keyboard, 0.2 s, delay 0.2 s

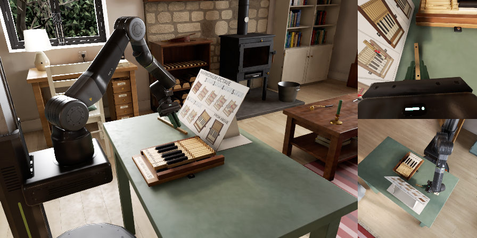R -25 556 1233, 42 70 -57, -81 0 -59, 11. Base. Camera 581, -1 39 92, 100 3 0

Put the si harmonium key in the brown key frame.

> d5 r19 s18 q3 x11
